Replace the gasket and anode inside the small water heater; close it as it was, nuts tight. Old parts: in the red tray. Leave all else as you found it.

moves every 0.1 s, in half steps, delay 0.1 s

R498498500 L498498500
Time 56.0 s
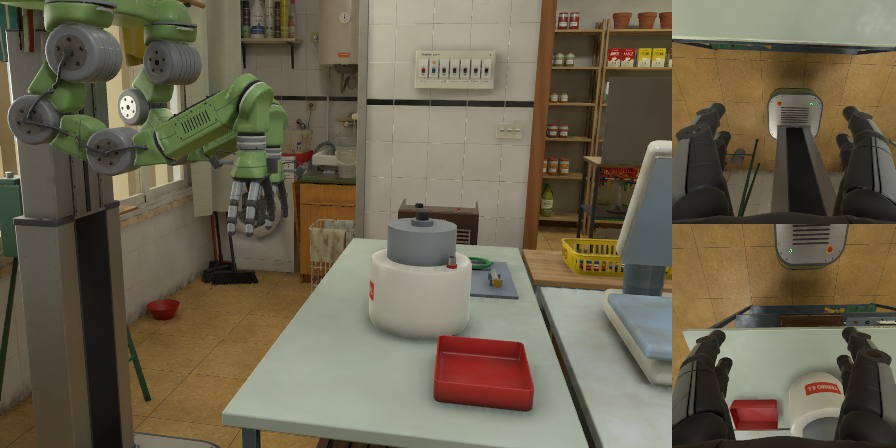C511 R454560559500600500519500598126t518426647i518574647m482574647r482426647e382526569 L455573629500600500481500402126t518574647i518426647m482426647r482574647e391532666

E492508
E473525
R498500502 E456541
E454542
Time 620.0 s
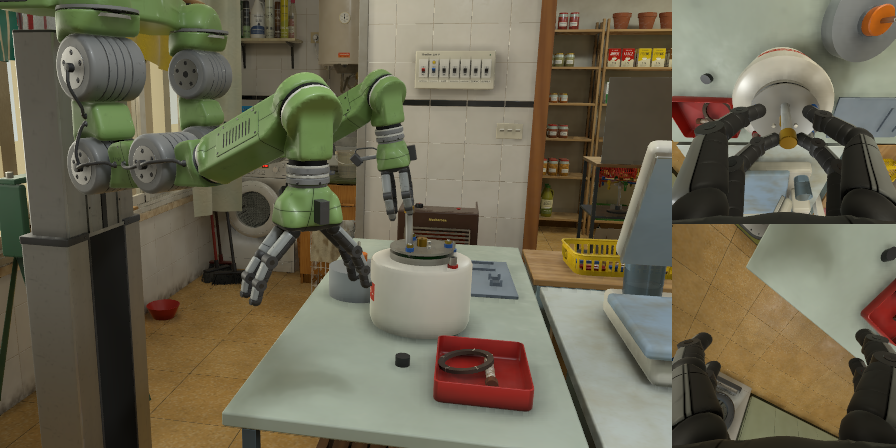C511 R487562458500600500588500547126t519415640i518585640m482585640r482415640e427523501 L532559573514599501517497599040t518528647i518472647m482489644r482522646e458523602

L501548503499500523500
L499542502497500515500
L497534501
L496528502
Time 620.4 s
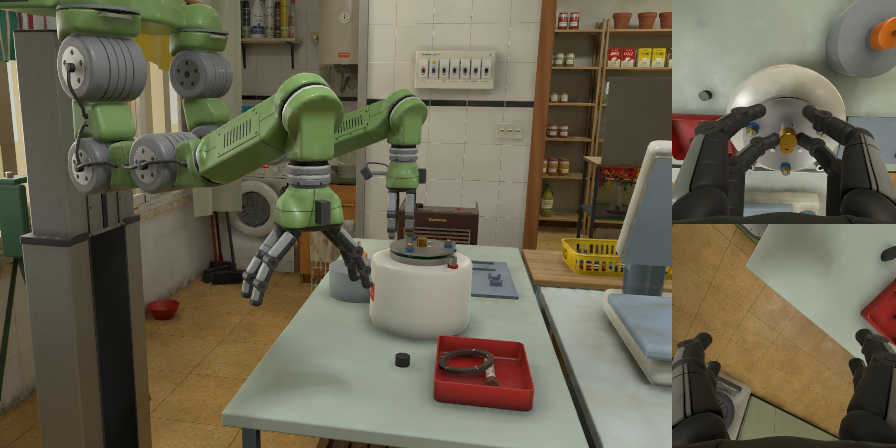C511 R487562458500600500588500547126t519415640i518585640m482585640r482415640e427523501 L532569573500600500517500599040t518528647i518472647m482489644r482522646e462524602

L496520502
L496510502
hold
hold
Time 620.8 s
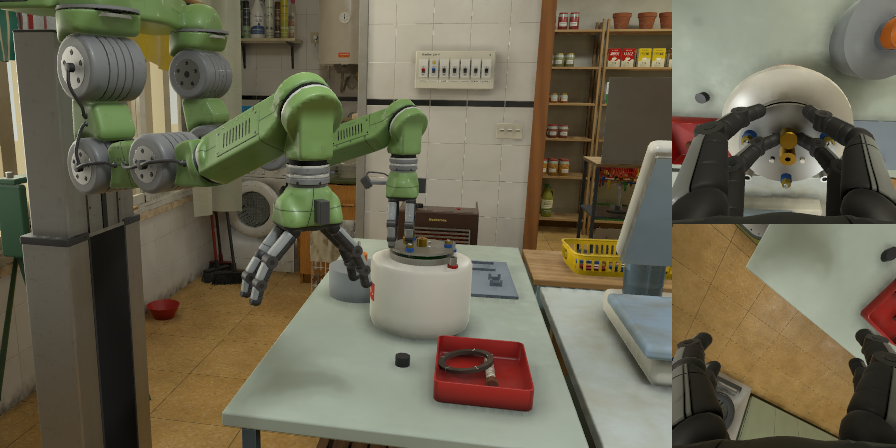C511 R487562458500600500588500547126t519415640i518585640m482585640r482415640e427523501 L532572573500600500517500599040t518528647i518472647m482489644r482522646e462526602

Rt500501501i500500501m500499501r500501501
Rt500503502i500497502m500497502r500503502
Rt500507505i500493505m500493505r500507505
Rt500509506i500490506m500491506r500510506
Rt500508505i500491505m500491505r500509505
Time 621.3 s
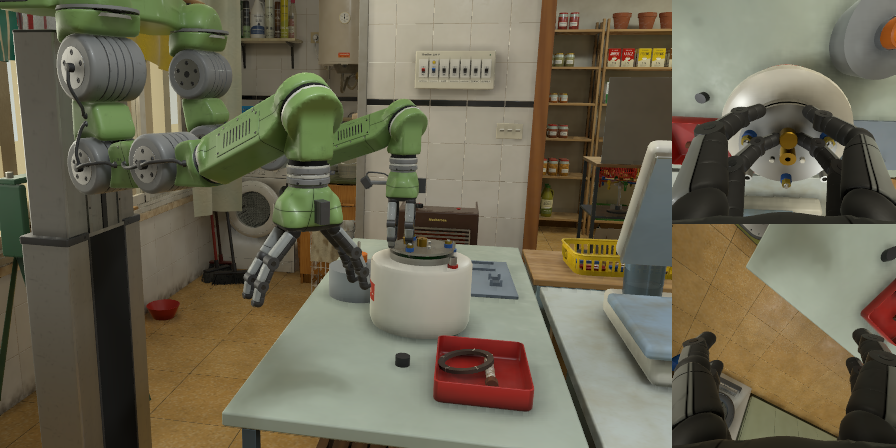C511 R487562458500600500588500547126t519421644i518580644m482580644r482420644e427523501 L532572573500600500517500599040t518528647i518472647m482489644r482522646e462526602

Rt500505502m500494503
hold
hold
hold
R515498517500494500500t500505500i500494500m500494500r500506500 Lm500505498r500495499
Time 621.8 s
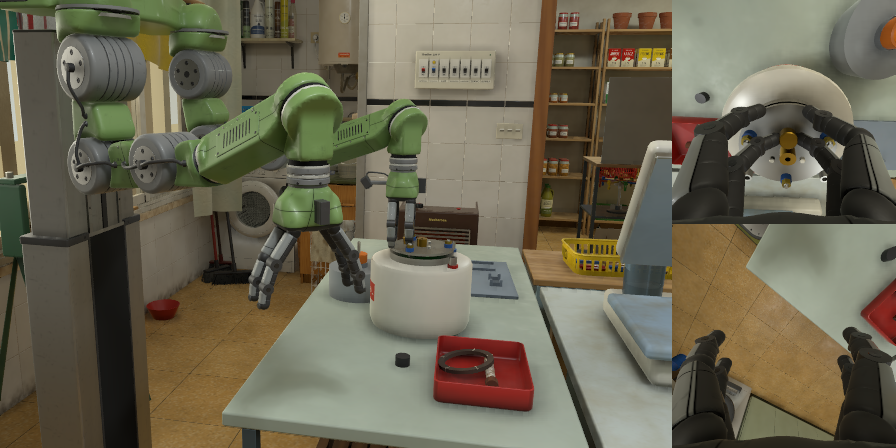C511 R487562458500600500588500547126t519426646i518574647m482574647r482426646e427523501 L532572573500600500517500599040t518528647i518472647m482489644r482522646e462526602

R533498533500488500500t500511500i500489500m500489500r500512500 Lm500501500r500499500
R552498552500484500500t500512500i500488500m500489500r500512500
R561500568500480500500t500510500i500489500m500489500r500511500 L498500503r500499500
R569500582500476500500t500507500i500489500m500489500r500512500 L497482505502498501500
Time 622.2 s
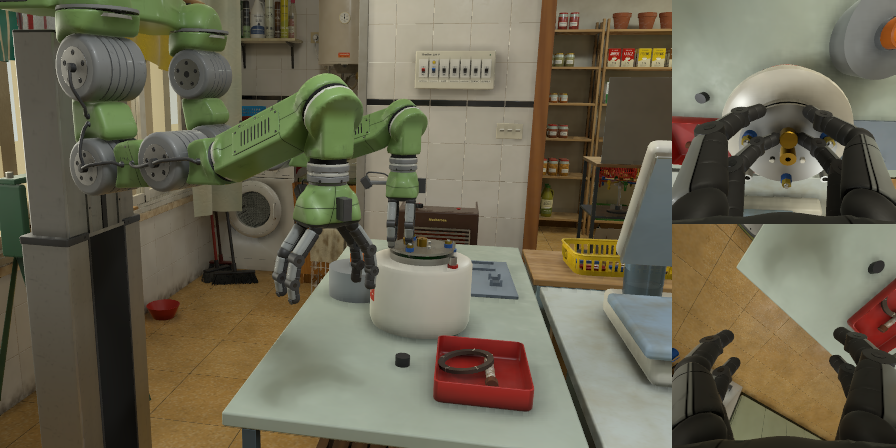C511 R497563467500600500583500557106t519439647i518561647m482562647r482439647e432522503 L532572573500600500517500599040t518528647i518472647m482488645r482523646e462526602

R569498589500474500500t500505500i500489500m500489500r500512500 L498462511
R567498595499472497500t500505500i500489500m500489500r500511500 L509458534500492500500t500498500i500502500r500498499
R563498602499472497500t500506500i500489500m500489500r500512500 L517472566500484500500t500497500i500503500m500499500r500500499
R556498605501474498500t500507500i500489500m500489500r500512500 L521486594500478500500i500504500m500490501r500502500
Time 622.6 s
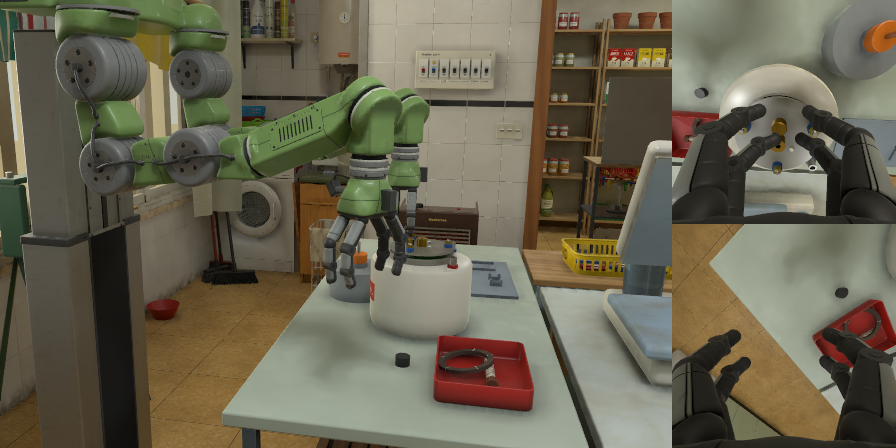C511 R512563487500600499570501572086t519446647i518548647m482548647r482453647e441521510 L534565580500600500511500599037t518526647i518473647m482489644r482522646e464522605

R553498610501474498500t500508500i500489500m500489500r500512500 L522492614500474500500m500487502
R548500614501472498500t500509500i500495500m500495500r500505500 L520496624500472500500t500499500i500501500
R543500618501472498500t500509500i500495500m500495500r500504500 L513496627500472500500
R535500620500474500500t500509500i500496500m500496500 L504496626501472498500m500497501
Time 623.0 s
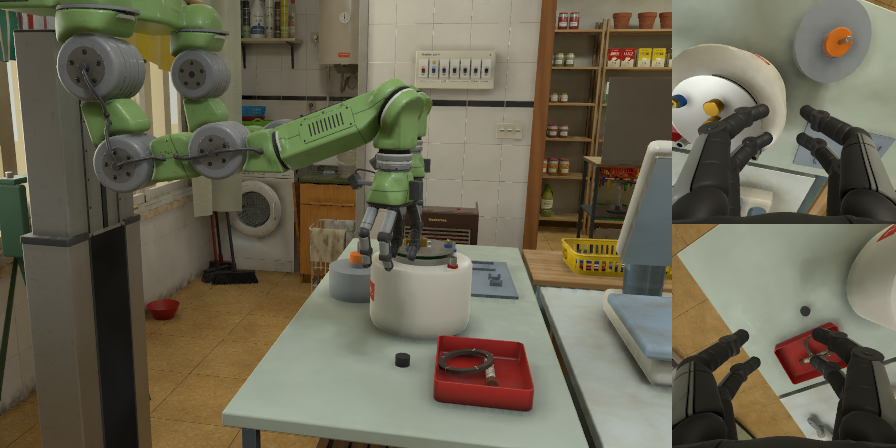C511 R522563508500600500556500583068t519455647i518539647m482540647r482462647e446519517 L538565602500600500493500600033t518525647i518475647m482478646r482524646e465522612

R529498621500474500500t500499500i500499500m500499500 L498496625501470498500
R523498624501472498500t500507499i500487498m500487498r500513498 L491496622502470501500
R517498625501472498500t500502500i500499500m500498500r500501500 L485494623502472501500
R511500628501474498500t500505500 L477496621502472501500
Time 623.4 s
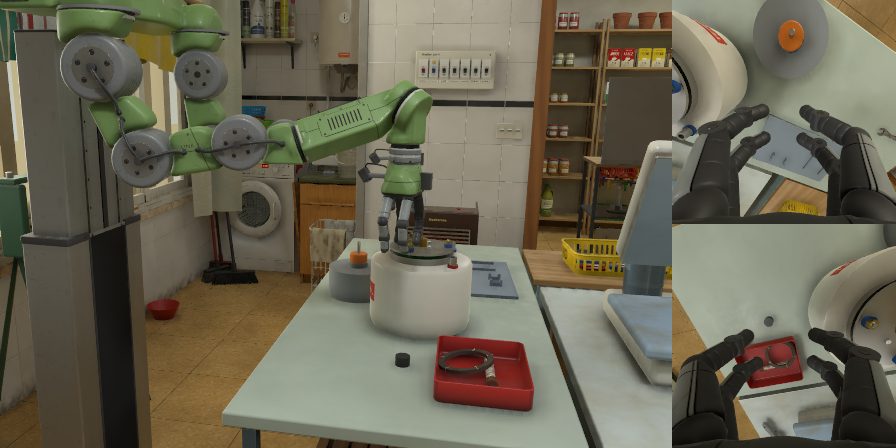C511 R529563538500600499535501593052t519463646i518531646m482531646r482470646e453516531 L538564632500600499470500595033t518524647i518475647m482476647r482524646e464523626

R505500629503474499500 L472496618503470499500
R497500631503474499500 L466494616503470499500
R490498631501474498500t500501500 L460494614500472500500
R482500631501472498500 L452494612500472500500
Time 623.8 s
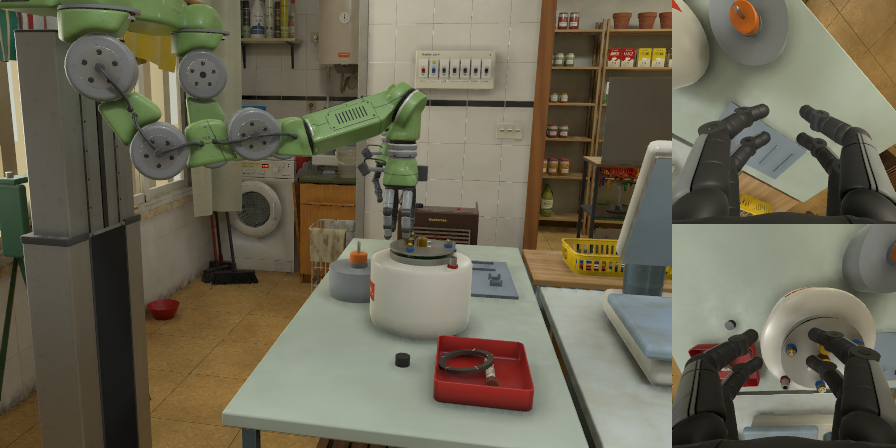C511 R530563563500600499519501598055t519464647i518535647m482535647r482465647e456514541 L532563654500600500452500588033t518524647i518475647m482476647r482524646e461523633

R476498634503472499500 L445496607502470501500e479494541
R468498632501474498500 L441496603502470501500e476492537
R462500630501474498500 L436494599502472501500
R454514627502474501500 L430496598502472501500
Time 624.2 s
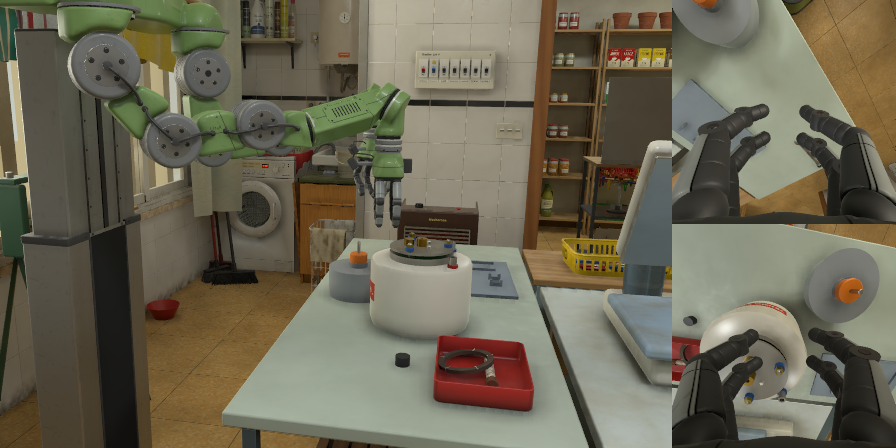C511 R523564596500600499497501600055t519464647i518535647m482535647r482465647e455510559 L519563681500600499432500574033t518524647i518475647m482476647r482524646e455522644

R451526621502476501500 L428494594503472499500
R457548596501480498500 L429494581502474501500
R466562568501486498500 L434496567502478501500
R475558543503490499500 L447496549500482500500
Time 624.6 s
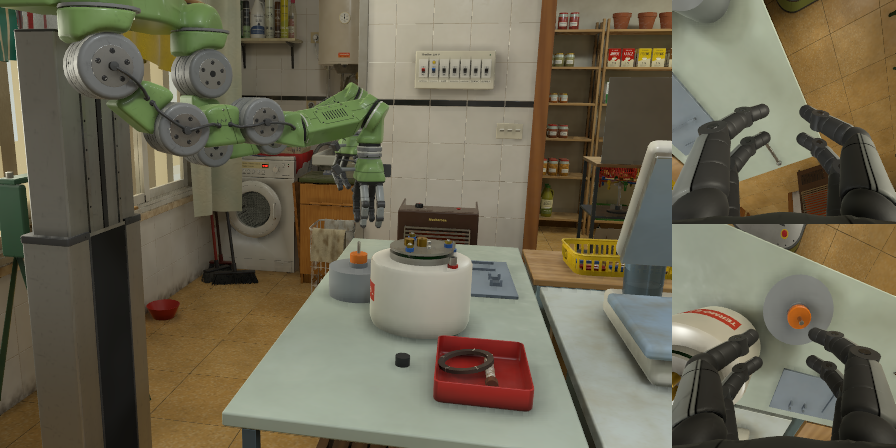C511 R515573617500600499482501598055t519464647i518535647m482535647r482465647e453510571 L505562699500600500420500559033t518524647i518475647m482476647r482524646e449522650

R481544526503494499500 L460496533502486501500
R489522510 L479496515
R494506501501498498500
L498498499500500500500
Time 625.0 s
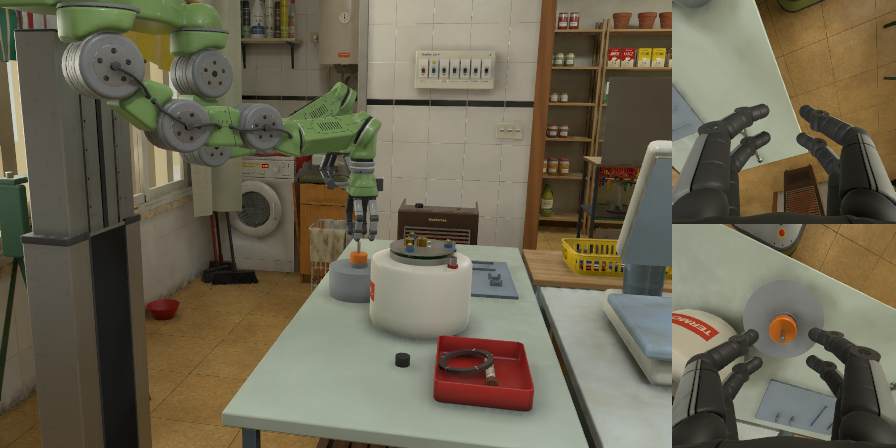C511 R513579621500600500479500598055t519464647i518535647m482535647r482465647e452513573 L500562703500600500416500554033t518524647i518475647m482476647r482524646e447522652

Re502510501 Le504498505
hold
hold
hold
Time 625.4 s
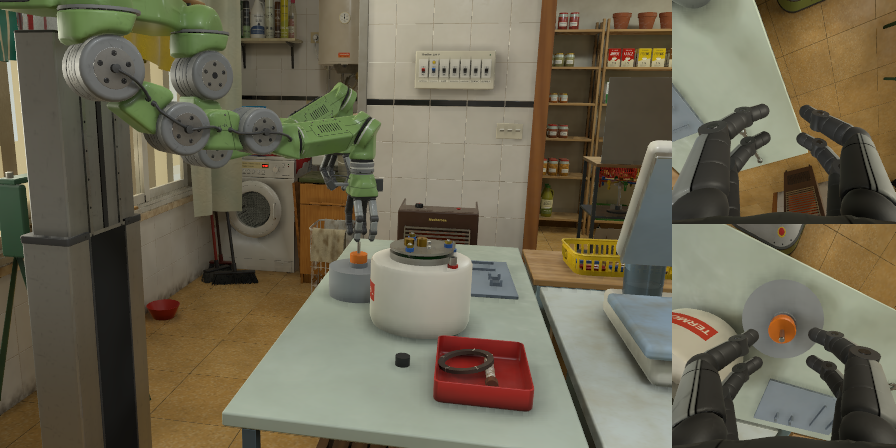C511 R513580621500600500478500598055t519464647i518535647m482535647r482465647e452514573 L500562704500600500416500554033t518524647i518475647m482476647r482524646e447522652

hold
R496498495
R495498492 L496496495
hold
R496500495
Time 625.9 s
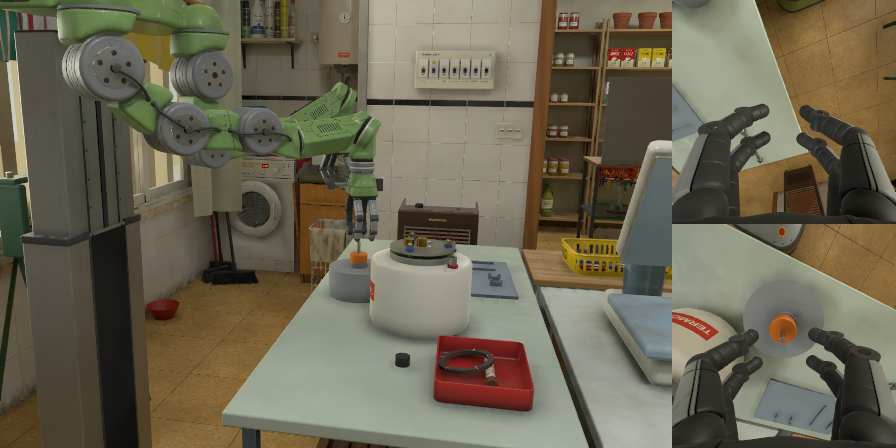C511 R513579621500600500478500598055t519464647i518535647m482535647r482465647e452515572 L500562703500600500416500554033t518524647i518475647m482476647r482524646e447522652

hold
hold
R494514498
R491532496502502501500
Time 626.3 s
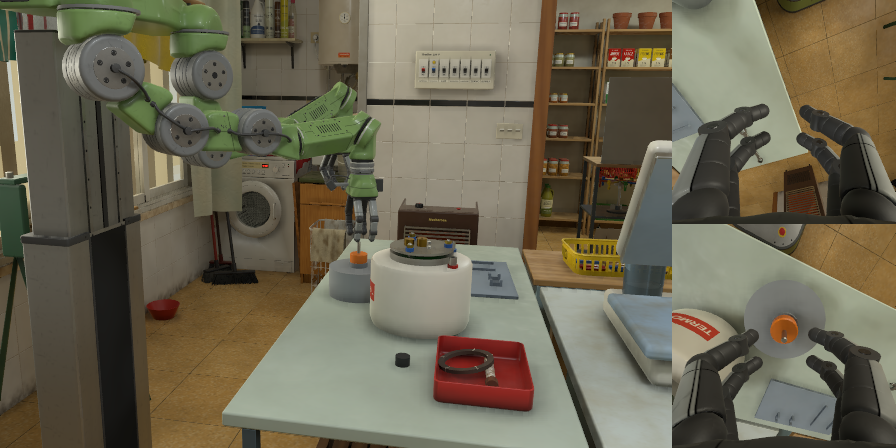C511 R513580621500600500478500598055t519464647i518535647m482535647r482465647e452515572 L500562703500600500416500554033t518524647i518475647m482476647r482524646e447522652

R491540496 L498498496
R495538497500500500500
R497536498
R497530498
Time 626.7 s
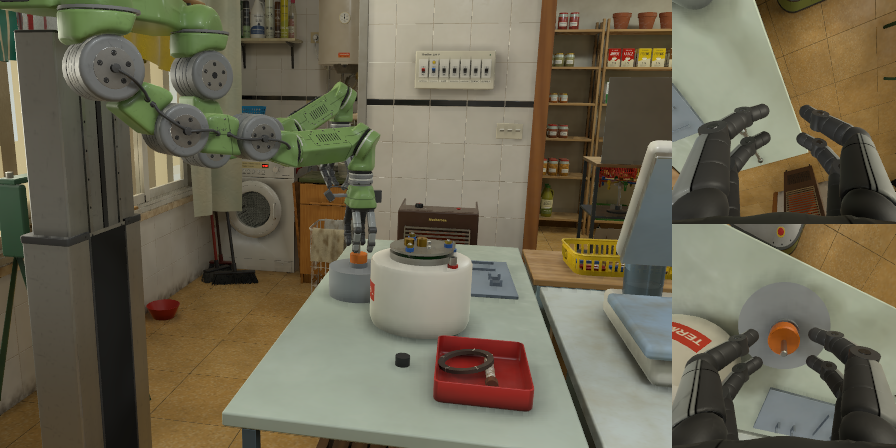C511 R512589620499600500479500598055t519464647i518535647m482535647r482465647e452518572 L500562703500600500416500554033t518524647i518475647m482476647r482524646e447522651

R497524498
R497520498
hold
hold
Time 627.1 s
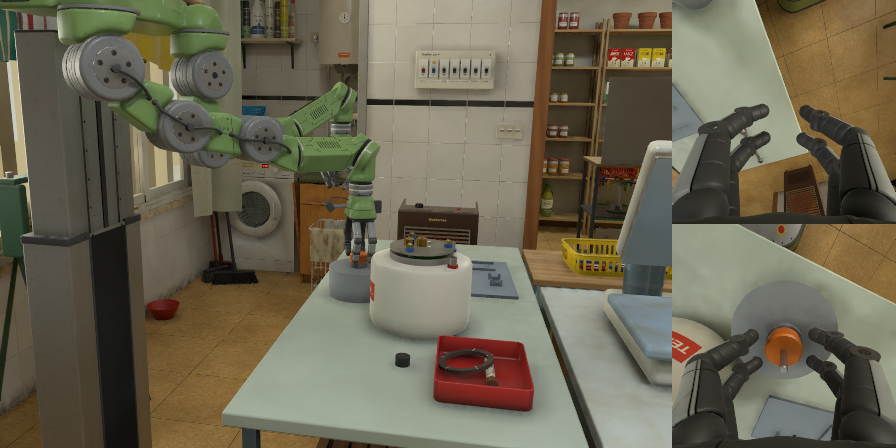C511 R512594620499600500479500598055t519464647i518535647m482535647r482465647e452519573 L500562703500600500416500554033t518524647i518475647m482476647r482524646e447522651

R497498498
hold
Rt500503500i500497500m500497500r500503500
Rt500505500i500495500m500495500r500505500
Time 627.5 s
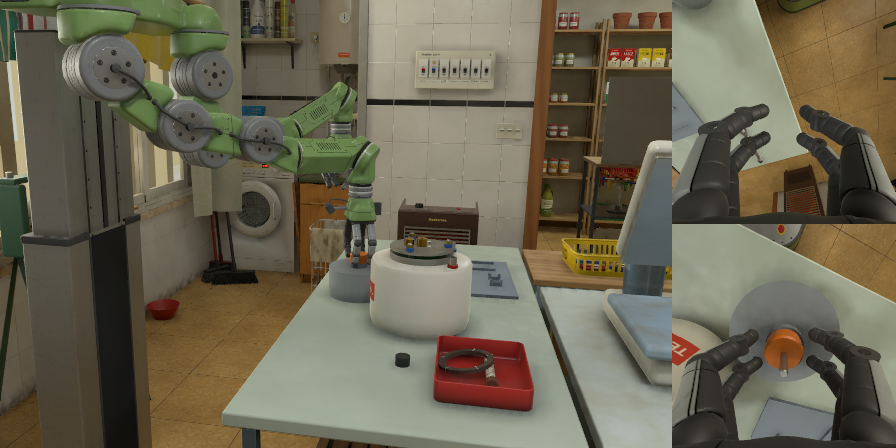C511 R512594621500600500479500598055t519465647i518535647m482535647r482465647e452519572 L500562703500600500416500554033t518524647i518475647m482476647r482524646e447522651

Rt500505500i500495500m500495500r500505500
Rt500505500i500495500m500494500r500505500
Rt500505500i500494500m500494500r500505500
Rt500505500i500494500m500494500r500505500
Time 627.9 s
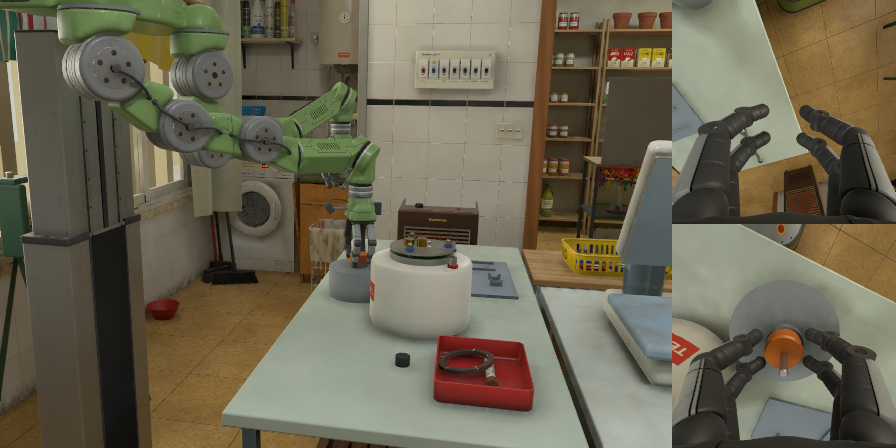C511 R512594621500600500479500598043t519471647i518530647m482529647r482470647e452519572 L500562703500600500416500554033t518524647i518475647m482476647r482524646e447522651

Rt500505500i500494500m500494500r500505500
Rt500505500i500494500m500494500r500505500
Rt500505500i500494500m500494500r500505500
Rt500505500i500494500m500494500r500505500
